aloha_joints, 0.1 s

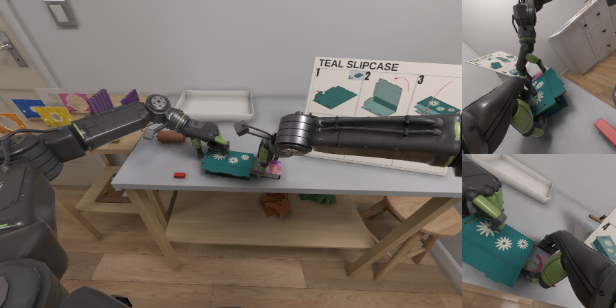R joints 109 10 -110 97 70 -56 90, 498 86 819, -3 17 -98, 98 19 0, 51, tips 17 12 124, 20 78 125, 4 78 125, -13 78 121, -28 76 109. L joints 79 63 -80 87 142 -64 -73, 480 223 819, 4 -39 -92, -12 91 -39, 28, tips 16 -18 107, 16 -77 107, 6 -44 71, -10 -41 63, -21 -40 57. Torso joints 231. Base. Head 21 41. Camera 97 31 1208, 70 26 -66, 35 -94 0
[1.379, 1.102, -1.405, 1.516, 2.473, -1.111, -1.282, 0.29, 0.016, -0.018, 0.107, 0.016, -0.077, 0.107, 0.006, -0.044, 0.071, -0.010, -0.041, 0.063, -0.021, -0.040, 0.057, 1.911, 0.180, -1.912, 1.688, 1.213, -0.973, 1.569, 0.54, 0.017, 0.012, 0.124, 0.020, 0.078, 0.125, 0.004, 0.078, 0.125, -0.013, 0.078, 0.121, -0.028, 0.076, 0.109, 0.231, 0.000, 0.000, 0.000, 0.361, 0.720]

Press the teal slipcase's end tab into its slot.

[1.404, 1.118, -1.400, 1.527, 2.454, -1.123, -1.238, 0.40, 0.016, -0.007, 0.123, 0.014, -0.088, 0.124, 0.006, -0.044, 0.074, -0.010, -0.041, 0.065, -0.021, -0.040, 0.058, 1.894, 0.171, -1.926, 1.685, 1.195, -0.972, 1.585, 0.38, 0.019, 0.058, 0.110, 0.020, 0.055, 0.120, 0.004, 0.066, 0.122, -0.012, 0.072, 0.121, -0.028, 0.074, 0.109, 0.231, 0.000, 0.000, 0.000, 0.358, 0.720]
